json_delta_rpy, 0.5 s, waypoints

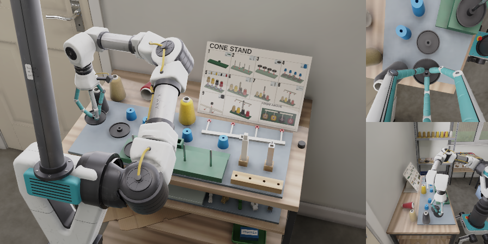R 537 172 86, 1 0 -100, -94 34 -1, 15, tips 0 -14 199, 11 7 200, -13 8 199. Base. Camera -488 -485 1103, 70 22 -68, 26 -96 -4

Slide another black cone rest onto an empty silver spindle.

{"arm": {"position": {"x": -33.8, "y": -130.0, "z": 47.5}, "rotation": {"roll": 0.1, "pitch": 0.4, "yaw": 0.1}, "grip": 0.00, "thumb": {"thumb_x": 0.0, "thumb_y": 6.8, "thumb_z": -1.9}, "index": {"index_x": -9.8, "index_y": -7.1, "index_z": -4.0}, "middle": {"middle_x": 8.6, "middle_y": -5.1, "middle_z": -3.4}}, "base": {"forward": -0.1, "left": 0.0, "turn_left": 0.0}}
